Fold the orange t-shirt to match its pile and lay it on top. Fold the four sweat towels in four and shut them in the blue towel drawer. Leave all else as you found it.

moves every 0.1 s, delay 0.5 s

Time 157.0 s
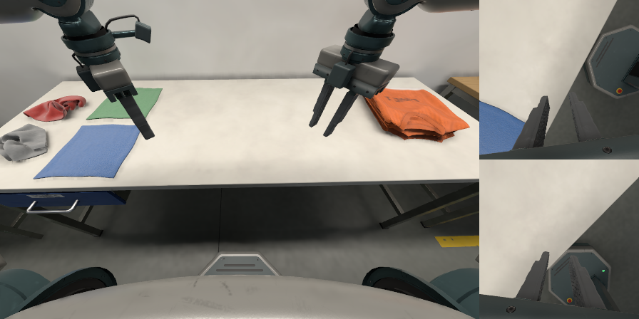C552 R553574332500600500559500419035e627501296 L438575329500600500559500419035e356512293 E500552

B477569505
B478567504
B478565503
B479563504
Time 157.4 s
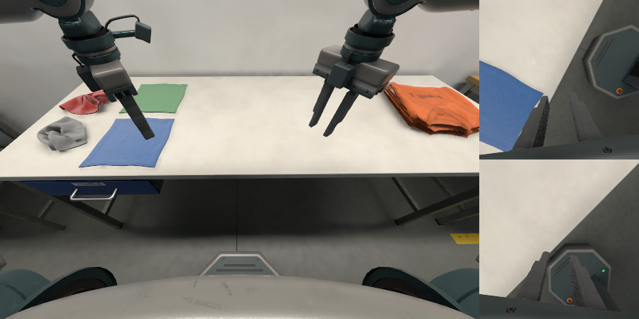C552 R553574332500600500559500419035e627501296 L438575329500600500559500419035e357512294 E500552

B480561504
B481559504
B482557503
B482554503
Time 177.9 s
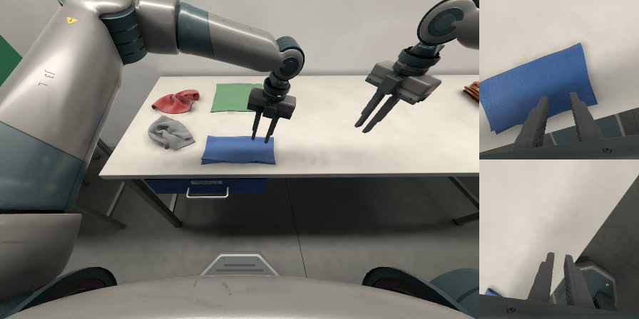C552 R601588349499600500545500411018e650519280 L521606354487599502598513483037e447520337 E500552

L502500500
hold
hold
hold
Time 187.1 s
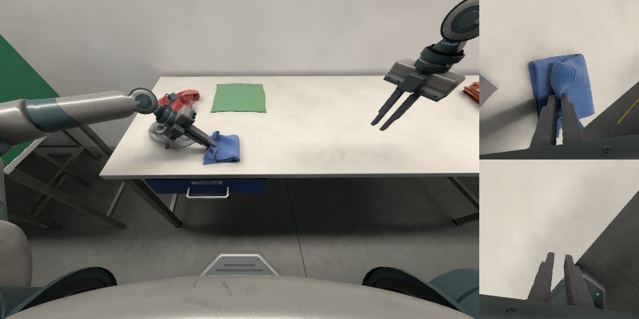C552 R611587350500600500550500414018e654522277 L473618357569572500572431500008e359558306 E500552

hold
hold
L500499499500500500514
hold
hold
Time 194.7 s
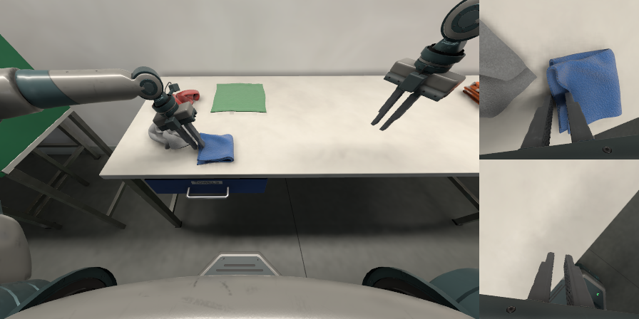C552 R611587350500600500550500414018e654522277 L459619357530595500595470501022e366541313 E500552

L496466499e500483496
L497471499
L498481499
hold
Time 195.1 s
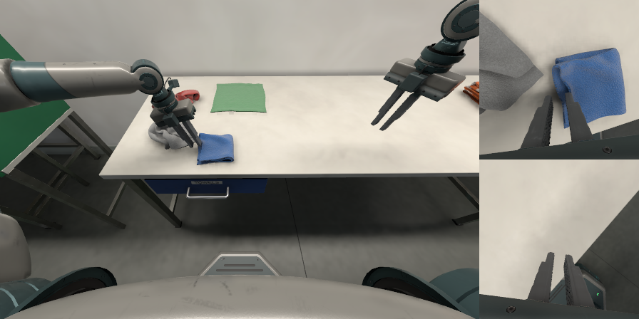C552 R611587350500600500550500414018e654522276 L456614357526597500597474501022e366538312 E500552

hold
hold
hold
B501500500
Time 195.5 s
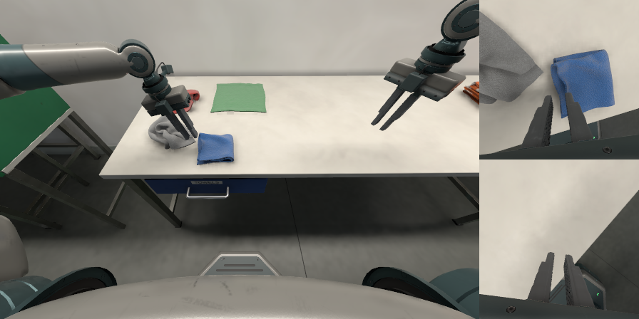C552 R611587350500600500550500414018e654522277 L455604357526597500597474501022e366533311 E500552

B508496500
B520491500
B533484500
B543480500
B547478501
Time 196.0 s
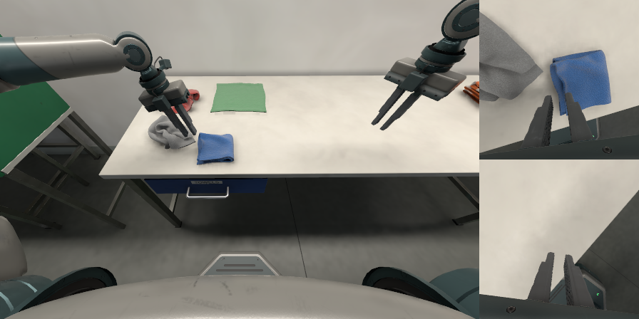C552 R611587350500600500550500414018e654522277 L455602357526597500597474501022e366532311 E500552

B545480501
B537483500
B525489500
hold
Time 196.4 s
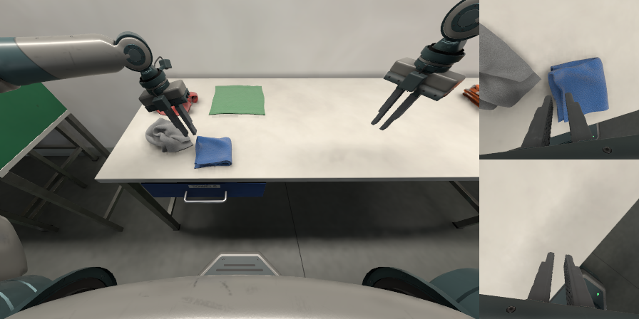C552 R612587351501600500550500414018e655522281 L455602358526597500597474501022e368533314 E500552

hold
hold
hold
hold
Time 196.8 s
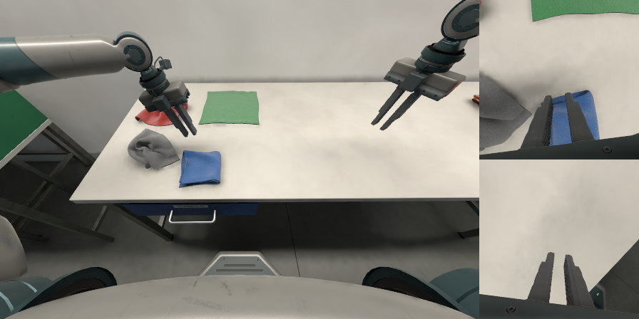C552 R611587350500600499550499414018e654522276 L455602356526597500597474501022e366532310 E500552

hold
hold
hold
hold
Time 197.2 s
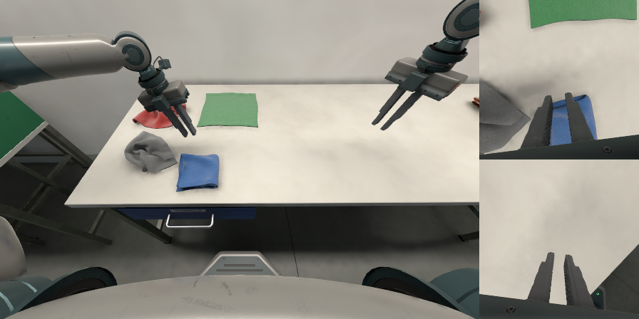C552 R611586350500600500550500414018e654522277 L455601357526597500597474501022e366532311 E500552

hold
hold
R492501502500501500500 L500500502501503501500
R484502506501502500503 L500500505501507501500
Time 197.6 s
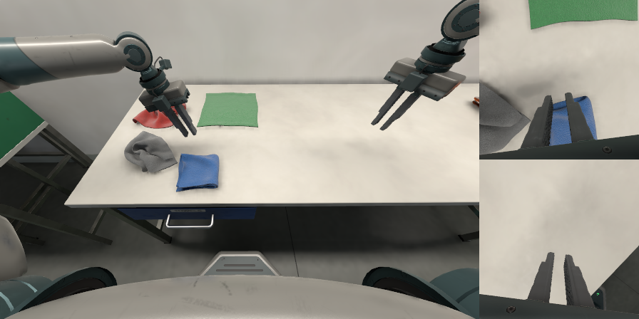C552 R611587350500600500550500414018e654522276 L455602357526597500597474501022e366532310 E500552

R472505511501504500500 L500501509502512502500
R464507515501506500500 L500502512503516503503
R456509519501507500500 L500503516504520504500
R450510521502508501500e473485537 L500504518505523504500
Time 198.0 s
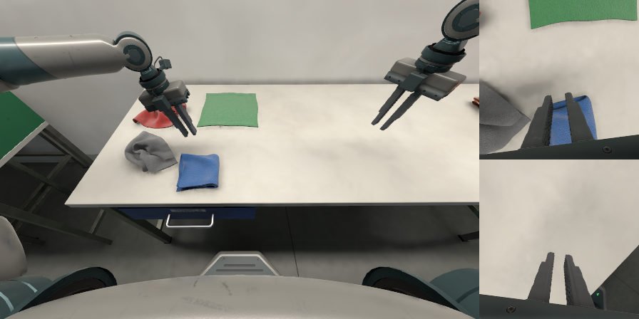C552 R611587350500600500550500414018e654522277 L455602357526597500597474501022e366532311 E500552

R447511522502508501500 L500504519505524504500
R446511523502508501504 L500504519505525504500
R445511523502508501500 L500503519505525505500
R445512523502508501500 L500503520505525505503e520499515
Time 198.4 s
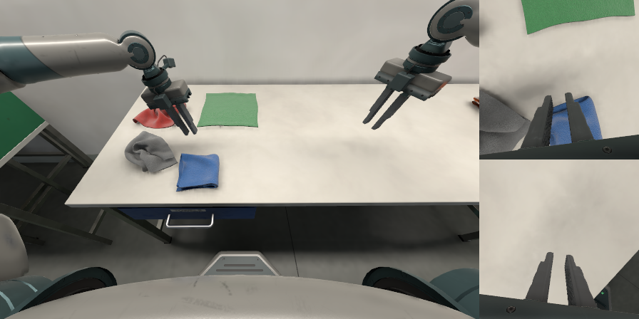C552 R603589354500600500546500411021e649520284 L455602360524597499596476488025e369533314 E500552

R445512523503508501500 L500503520505525505500
R445512523503508501503 L500503520505524505500
R446511523502508501500e459496538 L500503520505524505500
R446511523502508501500e456496537 L500503520505525505503
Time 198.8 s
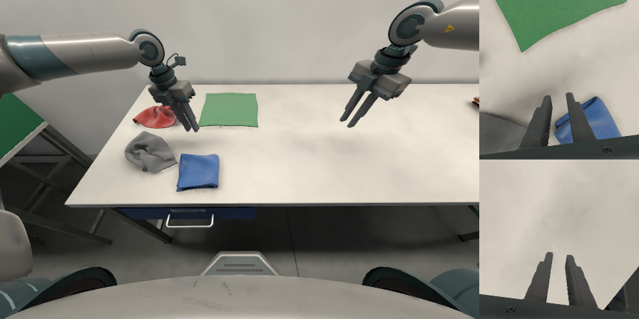C552 R588592361500600502538502408025e640515296 L456604366519598498591482462025e374534318 E500552

R446511523502508501500e455498536 L500503521505525505500
R446512523502509501503e453500535 L501503521505525505500
R445512523503509501500 L501503520505525504500
R445512523503509501500 L501503520506525504500
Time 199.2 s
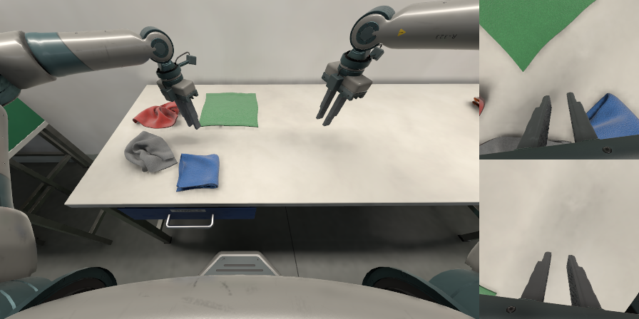C552 R571596369500600504530504405028e628514308 L456605372513599499578489438028e380534322 E500552

R446511524503508501500 L500503521506525504500
R446511524502508501503 L501503521506525505503
R446511524502508501500 L501503521505524505500
R446512523502508501500 L502503521505524505500
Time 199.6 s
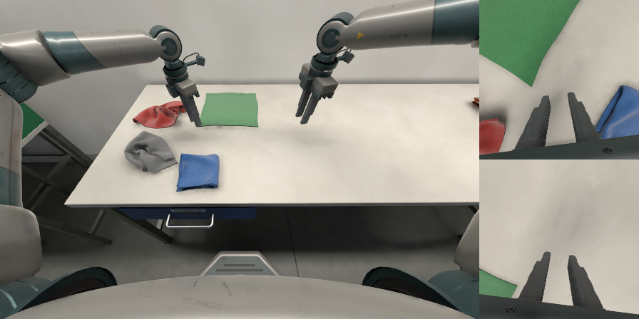C552 R554600376500600505521505402031e614513318 L456606379508600500559496419031e385534325 E500552

R449511522503508501500e448510522 L501502520505523505500
R453510520503507501500e451510519 L501502518505521504500
R461508516502506501500 L501501515504518504500
R469506512502505501500 L501501511503514503500
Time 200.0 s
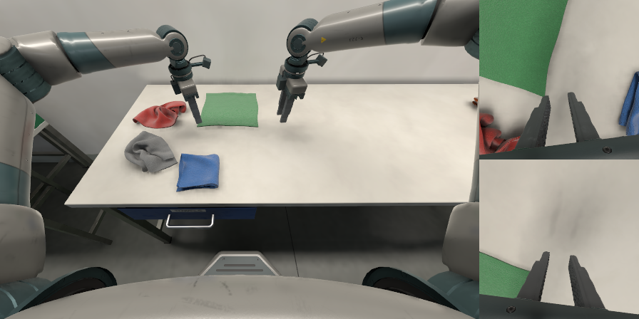C552 R537604384500600507512507401034e599515327 L456608386504600504535503406034e389535328 E500552

R481504508 L501500507502509502500
R490501504
L501499501501502500500
hold
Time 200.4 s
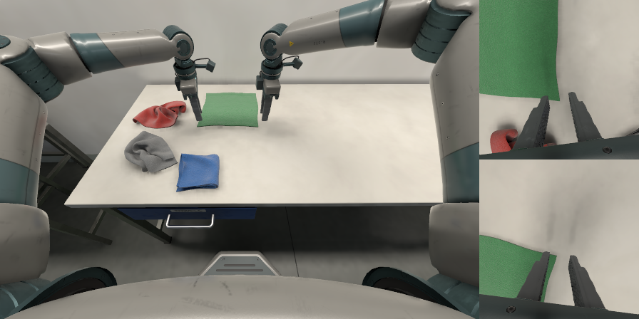C552 R521608391500600509504509400034e584517333 L456609392501600508511508401034e392536329 E500552

hold
hold
hold
hold
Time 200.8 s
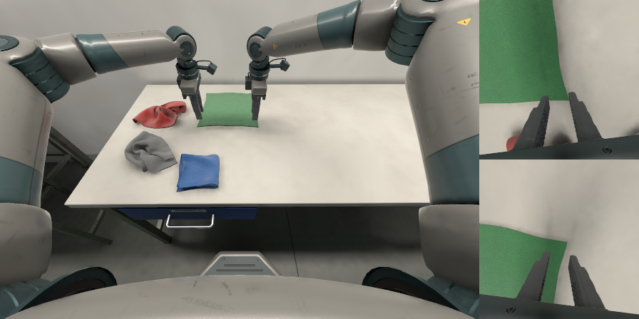C552 R515609394500599510500510401034e579519335 L457609394500599510501510401034e394537330 E500552

R502499499 L501499498
hold
hold
L501499499
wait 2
R501502500 L500502500
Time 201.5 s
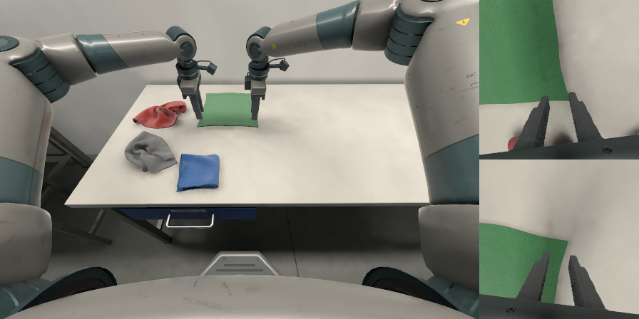C552 R515609394500599510500510401034e579519335 L457609395500599511500511401034e394537330 E500552

R501506501 L500506500e505502503
R502513503 L500512501
R502518504 L500517501
R502522503 L500521501
R502523502 L499523501
R501523500 L499524500
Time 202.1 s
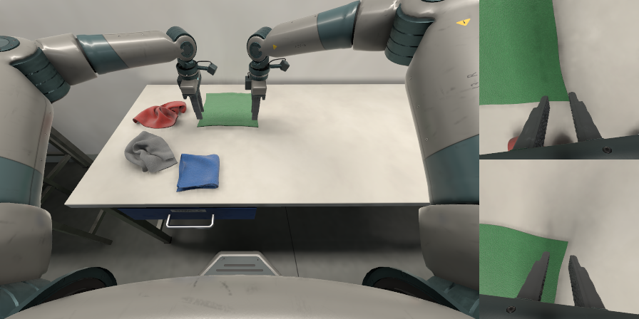C552 R515610394500599511500511401034e579519335 L457610395500599511500511401034e394537330 E500552

R501523499 L500523500
R500520499 L501520499
R500515499 L501515499
R500509499 L500508499
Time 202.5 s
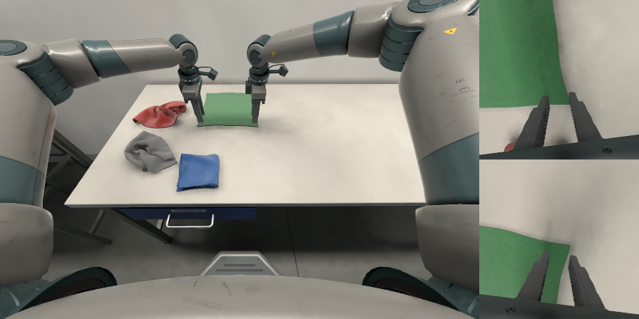C552 R516616395500599510500510401034e579523336 L457616395500599510500510401034e394540331 E500552

hold
hold
R500504500500500500496 L500503500500500500495
R500504501500500500490 L500503501500500500490
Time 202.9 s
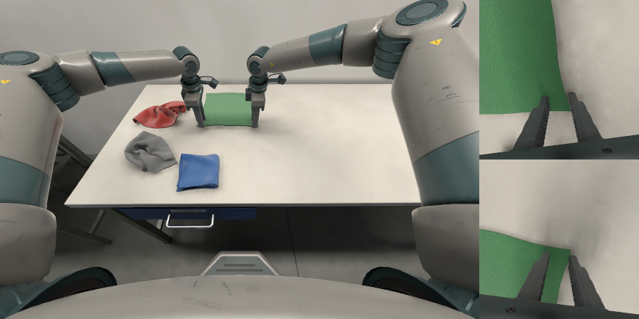C552 R516623395500599510500510401034e579527337 L457623395500599510500510401034e394544331 E500552

R500505502500500500490 L500502503
R501504504500500500497 L500502504500500500496
R501504504 L500502505
R501504504500500500494 L500502504500500500495
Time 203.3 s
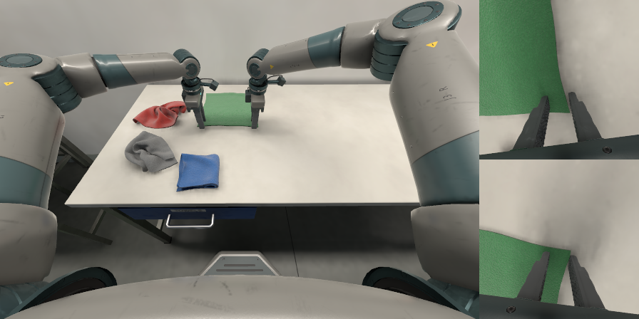C552 R516623396500599511500511401034e578527338 L457623396500599511500511401030e394544332 E500552

R501504504 L500502505
R501504504500500500496 L500502504500500500495
R501504504 L500502504
R501504503500500500494 L500502503500500500495
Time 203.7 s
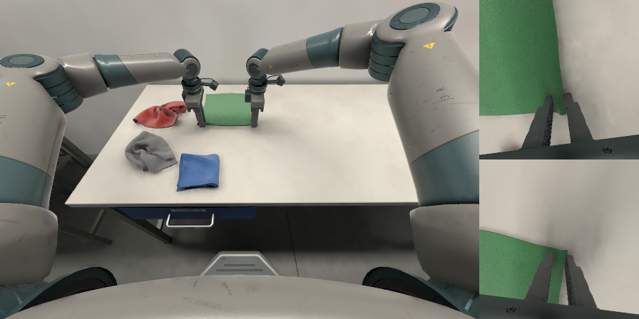C552 R516623397500599510500510401021e578528338 L457624397500599510500510401021e395544332 E500552

R501504503500500500494 L500503503500500500495
R501504503 L500503503
hold
hold
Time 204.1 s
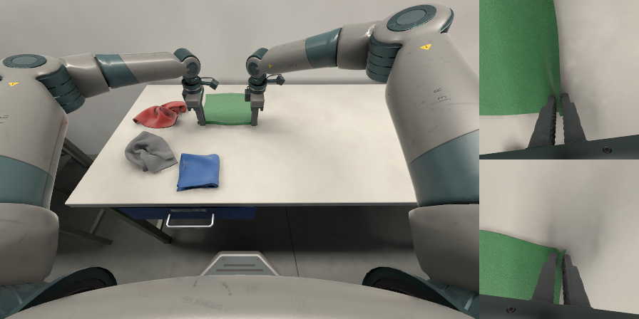C552 R516623398500599510500510401012e577528339 L457623398500599511500511401011e396545333 E500552

R501504500500500500490 L500503501500500501490
L500503500
hold
hold
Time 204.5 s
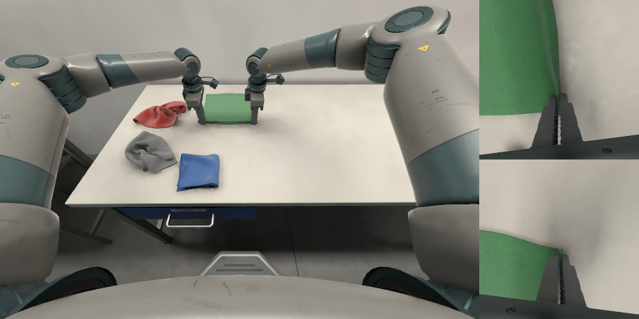C552 R516623399500599510500510401005e576529339 L457623399501599511500511401005e396545333 E500552

hold
hold
R504498497 L503496497
R507491494499500500500 L506489494499500500500e504492501
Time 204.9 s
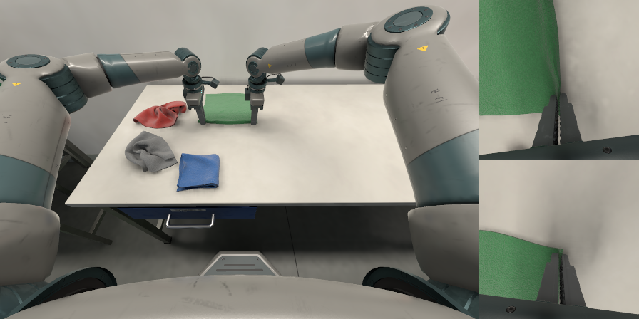C552 R516623399500599511500511401004e576529339 L457623399500599511500511401004e397545333 E500552

R512482489e511486495 L511481489e505487501
R517474483498500500500 L516473484498500500500
R522472478498500500500 L522472478
R527476474 L527476474498500500500
R533482472498500500500 L533483471498500500500
R537486470497500500500 L537487469498500500500
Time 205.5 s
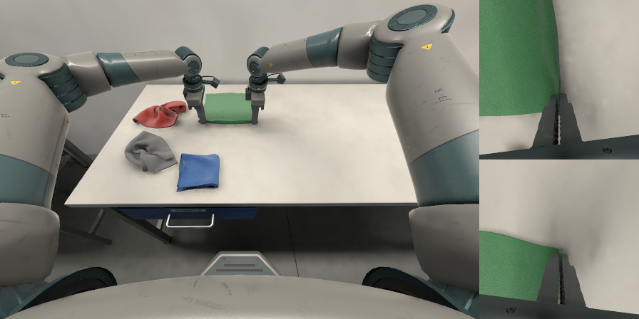C552 R517622397500599510500510401004e579527337 L458622398500599510500510401004e397543332 E500552

R540489467 L540489467498500500500e519491506
R541491465497500500500 L541491465498500500500e520491506
R540493463 L540492464498500500500
R537495462497500500500 L537495462497500500500
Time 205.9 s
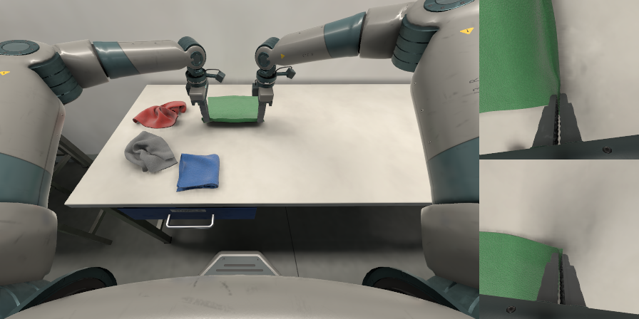C552 R525614391500600509500509400004e588520333 L465614391500600509500509400004e399538333 E500552

R533497460e534493479 L532497460
R528498458496500500500 L528498458496500500500
R524498455 L524499455
R522499452496500499500 L522499452496500500500e511498503
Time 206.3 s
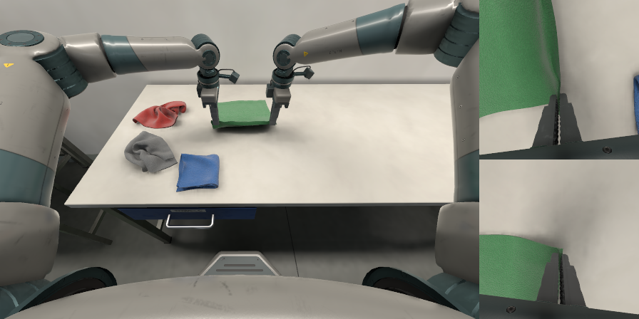C552 R537611381500600507500507400004e601516327 L478611381500600507500507400004e404535334 E500552

R518499450496500499500 L518500450496500500500e508497502
R515499449496500499500 L515499449496500499500e506496501
R511499449 L510500449
R508500449497500500500 L507500449
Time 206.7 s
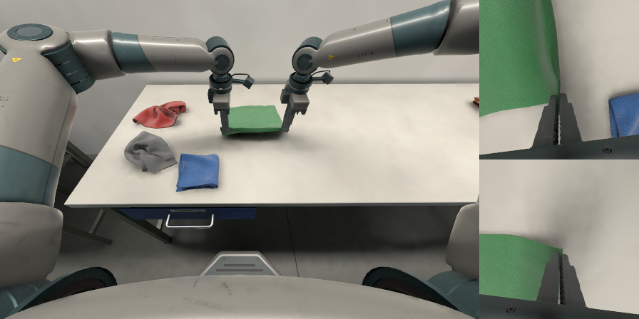C552 R546610369499600505500505400004e613514320 L487610369500600505500505400004e408534335 E500552

R504501449e516496485 L504501449498500500500
R502501449 L502501450
R500502452 L500502452
R499502455e510504493 L499502455
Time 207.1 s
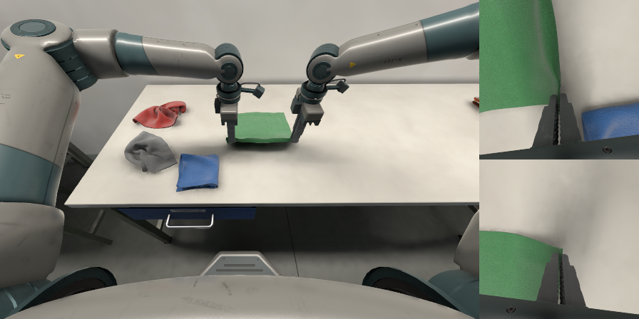C552 R552611353500600502500502400004e621512313 L493611353500600502500502400004e410532336 E500552

R497502461e510512497 L497502461
R497501469e508512499 L497501469
R497501480 L497501480
R498500489 L498500489
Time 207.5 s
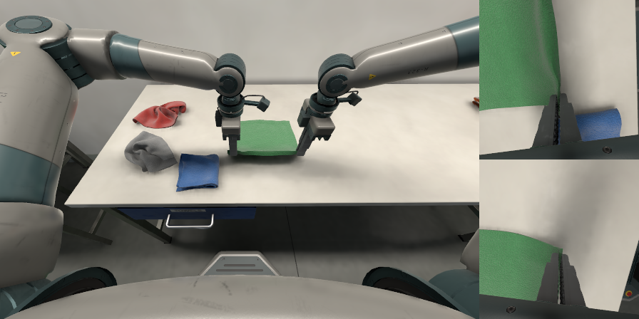C552 R553611338500600501500501400004e626511308 L494611338500600501500501400004e410531336 E500552

hold
hold
hold
hold
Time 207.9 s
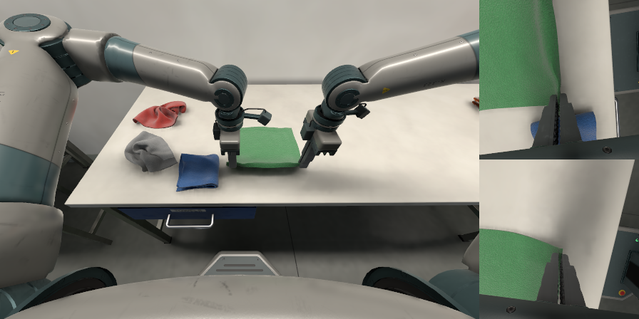C552 R552612328500600500500500400004e628513307 L493612328500600501500501400004e410530336 E500552

hold
R499499499
R498499499 L498500499
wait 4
R500495503498500500500 L500495503498500500500
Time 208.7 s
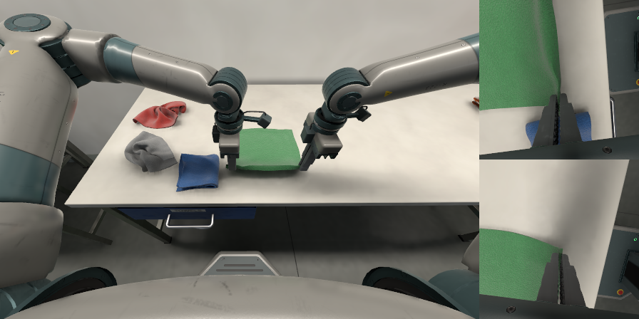C552 R552612327500600500500500400004e629513307 L493612327500600500500500400004e410531336 E500552

R500491508496500500500 L500490507496500500500
R500485515493500500500 L500485514493500500500
R500482519491500500500 L500482520491500500500
R500482525489500500500 L500482526489500500500e500500500
R500483529488500499500 L500483530488500500500
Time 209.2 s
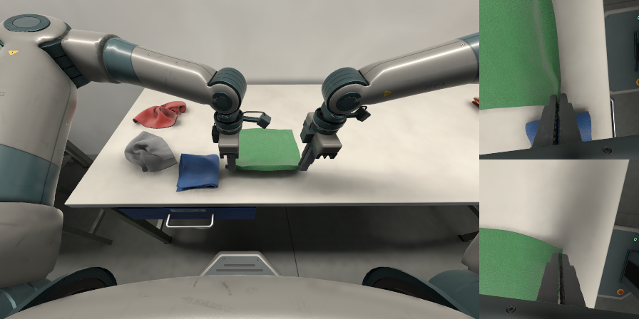C552 R552612327500600500500500400004e628513307 L493612327500600500500500400004e410531336 E500552

R501486533487500499500 L501486533488500500500
R500489536488500500500 L501488536488500500500
R500491538488500500500 L501491537488500499500
R500494538488500500500e473510525 L500493538488500500500
